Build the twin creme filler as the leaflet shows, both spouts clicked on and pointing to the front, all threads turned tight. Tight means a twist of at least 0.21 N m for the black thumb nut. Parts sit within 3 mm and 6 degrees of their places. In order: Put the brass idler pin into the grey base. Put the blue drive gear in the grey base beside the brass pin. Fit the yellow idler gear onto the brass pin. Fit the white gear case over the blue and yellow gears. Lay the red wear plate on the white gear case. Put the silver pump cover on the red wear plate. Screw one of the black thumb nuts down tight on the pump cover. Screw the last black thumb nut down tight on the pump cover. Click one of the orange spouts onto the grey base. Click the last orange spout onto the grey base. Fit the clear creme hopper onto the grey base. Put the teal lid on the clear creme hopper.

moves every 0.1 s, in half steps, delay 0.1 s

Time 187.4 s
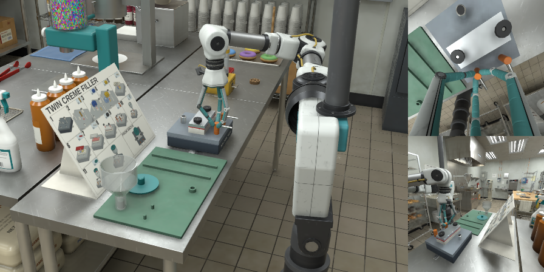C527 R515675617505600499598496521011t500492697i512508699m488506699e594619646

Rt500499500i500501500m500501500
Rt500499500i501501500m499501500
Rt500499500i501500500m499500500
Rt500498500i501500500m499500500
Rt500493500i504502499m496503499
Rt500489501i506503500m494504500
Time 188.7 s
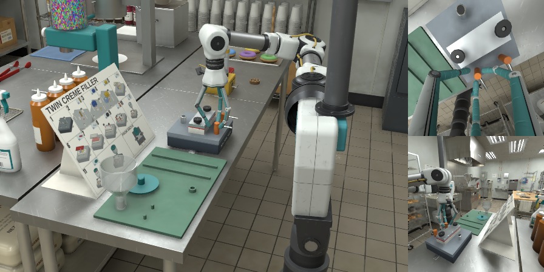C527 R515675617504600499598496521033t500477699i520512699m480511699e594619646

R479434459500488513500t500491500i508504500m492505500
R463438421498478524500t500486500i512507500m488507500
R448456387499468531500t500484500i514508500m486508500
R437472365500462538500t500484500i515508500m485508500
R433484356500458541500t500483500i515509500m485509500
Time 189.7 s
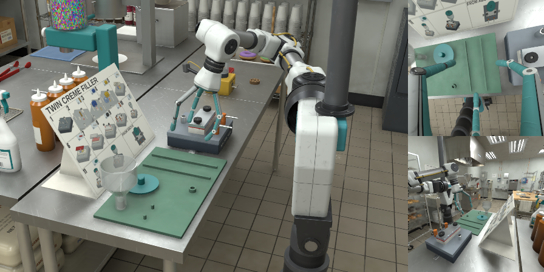C527 R491662575463593496574532559120t500433699i558533700m443533699e565617646

R428492356515462544500i501501500
R424492359516464543500
R424494359517466544500
R425492357519468545500
R435494355521470545500e345482404
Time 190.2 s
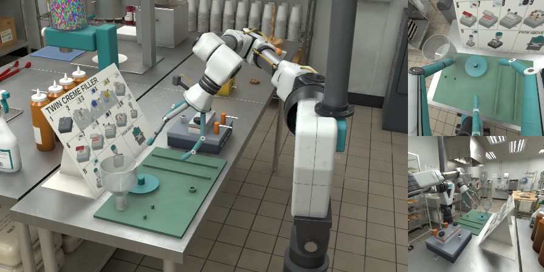C527 R473660547438578493545542579124t500431699i559534700m441534700e532612635

R443496362522472544500
R451504394518478535500
R458514431513486523500
R470514468
R482510488
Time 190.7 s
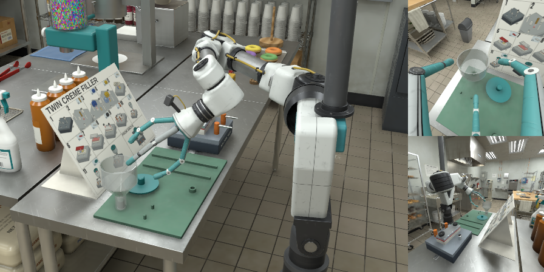C527 R460660524422562491522539589124t500431699i559534700m441534700e510611618

hold
hold
R501500498
hold
hold
hold
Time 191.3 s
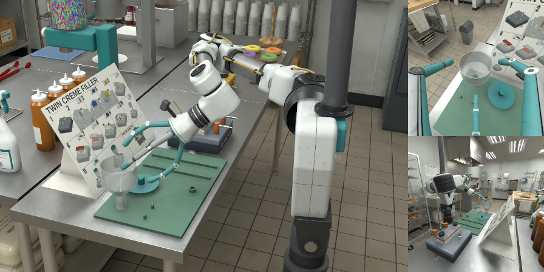C527 R458661524421561491521539590124t500431699i559534700m441534699e510612618

R487512495
R470526493
R457536490
R453536490500500500500
R459534491
R465528493
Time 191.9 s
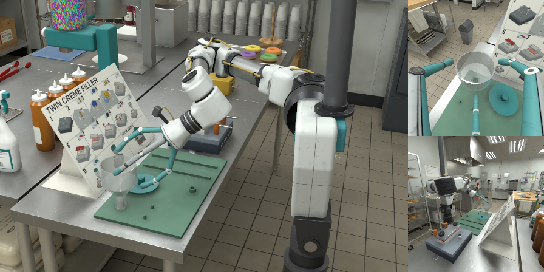C527 R452667523422562491521539589124t500431699i559534700m441534700e509616617

R479518493500500500500
hold
hold
Rt500503500i498499500m502499500
R501498498t500505500i496498500m504498500
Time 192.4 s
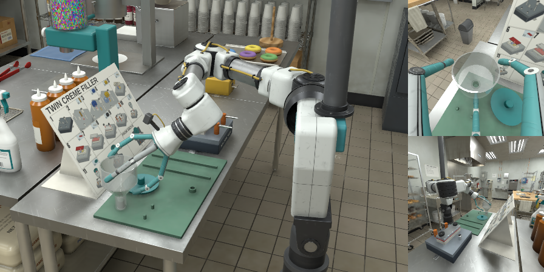C527 R448670522422562491521539589123t500432699i559534700m441534699e508618617

Rt500505500
Rt500505500i496498500m504497500
Rt500505500i496498500m504497500
Rt500505500i496498500m504497500
Rt500505500i496497500m505498500
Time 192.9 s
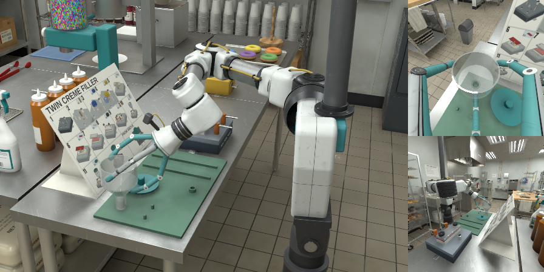C527 R448670522422562491521539589107t500441699i552531700m448530699e508618617

Rt500505500i496497500m505498500
Rt500500501i500499500m501500500
Rt500504500i495497500m506497500
Rt500509500i489493500m511493500
Rt500514499i484491499m515491499
Rt500512499m515491499
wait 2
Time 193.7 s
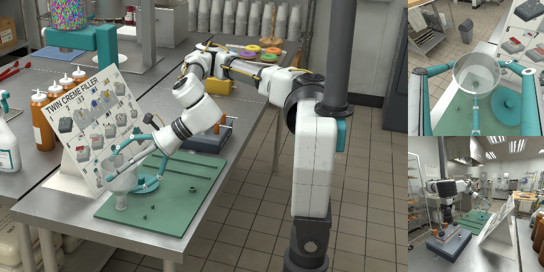C527 R448670523422562491521539589102t500444699i550530699m450528699e508618617

R501470498
R504444502e512462507
R512420527501506498500
R524416561500512496500i487490500m516492500
R537432600498520495500
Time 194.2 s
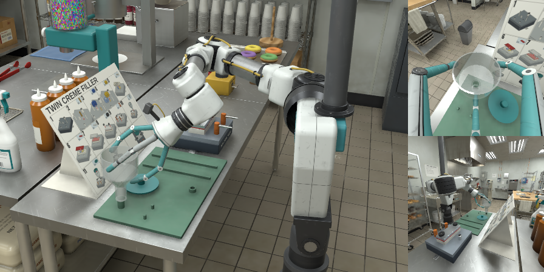C527 R449660526422563493524539589101t500444699i549530699m450528699e511611620

R546454630499526493500
R551470644499530493500
R553478650501532494500
R555480650500532496500e644502578
R554480652500532496500e650502572
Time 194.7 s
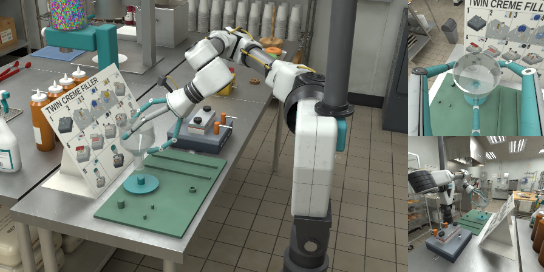C527 R459654556425566508542538582102t500444699i550530700m450529700e535610636

R554480652502532496500
R555480650502534496500
R553480650503534499500
R553480650502534501500
R552482651504532502500
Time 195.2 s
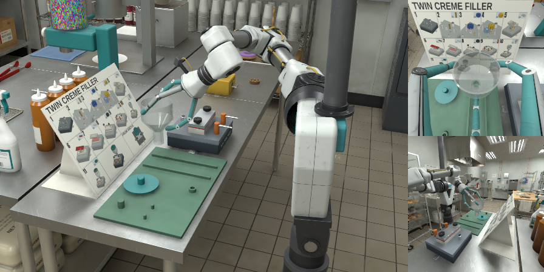C527 R470650589430567525561537570102t500444699i550530700m450529700e566613646

R554482652503532504500
R554482652504532505500
R554482652503532506500
R551482649503532506500
R549486640503530506500e622526477
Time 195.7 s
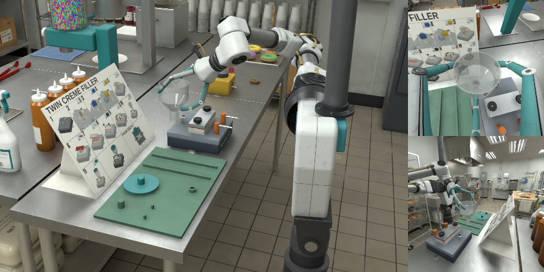C527 R481647622435564541573539556102t500444699i550530700m450529700e596619645

R538504605504522505500e592524477
R525522566504514505500
R512528529
R504520509502504501500
hold
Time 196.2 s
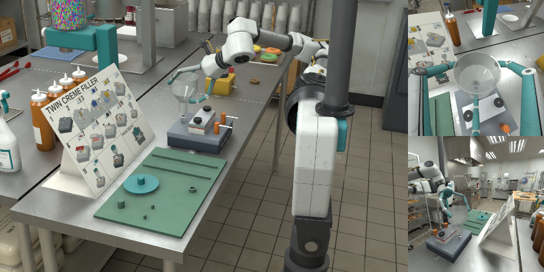C527 R487650637438561549578540549102t500444699i550530700m451529700e608622642

R502502496
hold
hold
hold
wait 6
R498496495499500497500
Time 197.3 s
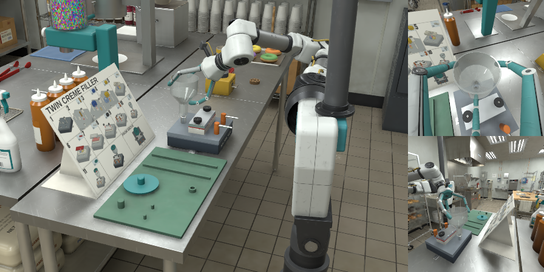C527 R487651637439562549578539548102t500444699i550530700m451529700e608622642

R493498492501498494500
R493500492
R497504494500498496500
R500506496
R502508496
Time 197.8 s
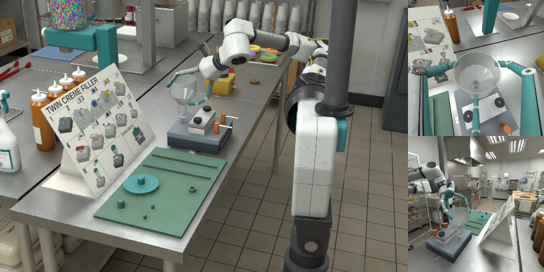C527 R486652637440564549579537549102t500444699i550530700m451529700e606621643

R502510496
R502510496
R502510496
R502510496
R502510496
